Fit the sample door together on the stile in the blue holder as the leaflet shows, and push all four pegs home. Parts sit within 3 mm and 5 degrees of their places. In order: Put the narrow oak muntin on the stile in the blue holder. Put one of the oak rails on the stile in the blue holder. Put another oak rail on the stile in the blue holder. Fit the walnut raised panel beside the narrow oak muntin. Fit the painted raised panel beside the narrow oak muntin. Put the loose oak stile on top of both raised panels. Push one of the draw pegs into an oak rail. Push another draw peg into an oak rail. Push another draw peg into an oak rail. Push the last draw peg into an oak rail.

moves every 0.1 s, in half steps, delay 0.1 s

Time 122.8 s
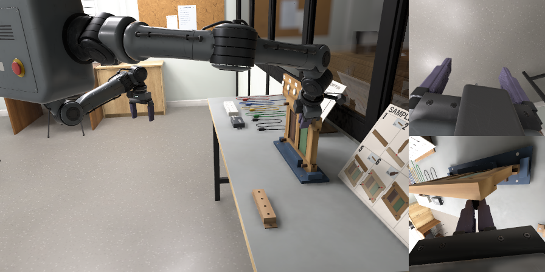C522 R585597511506581558505558419012e518522433 L425621616500600500587500450094e365591553

R510500502
R510500502
R511500500
hold
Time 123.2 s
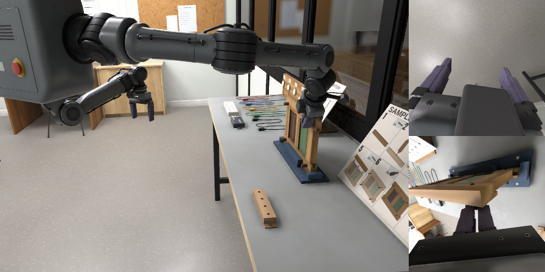C522 R587597512506581558505558419012e518524435 L425621616500600500587500450094e365591553

hold
hold
R501500498500500500512
hold
hold
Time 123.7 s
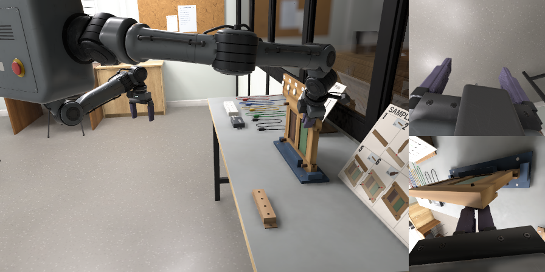C522 R587597511506581558505558419017e518524436 L425621616500600500587500450094e365591553

hold
hold
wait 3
R477494500
R452486497500500500503
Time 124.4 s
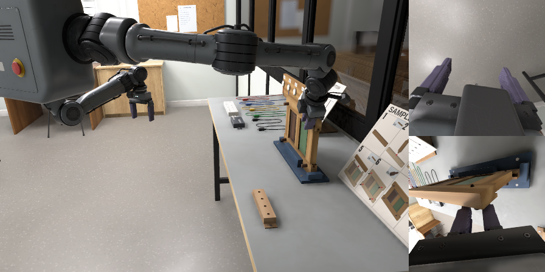C522 R585596512506581558505558419024e518523433 L425621616500600500587500450094e365591553

R440472494
R439458496500500500518e476444450
R439444496e472454455
R438436495500498500539e470454456
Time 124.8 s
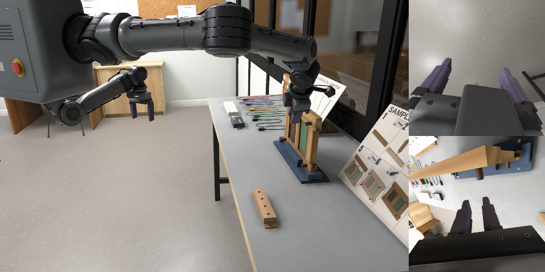C522 R572587511506581558505557418032e512510422 L425621616500600500587500450094e365591553

R438442495
R441450497499500502524
R456462498
R473476498
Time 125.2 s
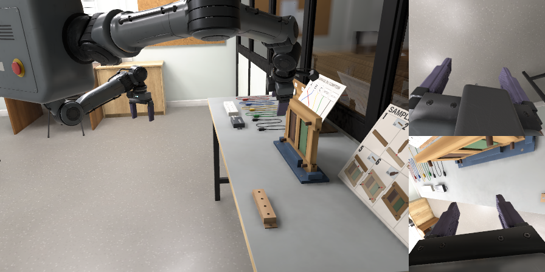C522 R560576510506582557505557418071e506502415 L425621616500600500587500450094e365591553

R487488499
hold
hold
hold
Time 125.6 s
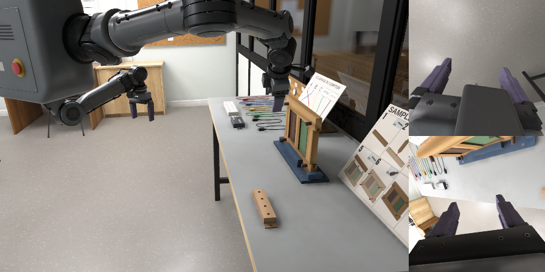C522 R558575510506582557505557418071e505501414 L425621616500600500587500450094e365591553

hold
hold
hold
hold
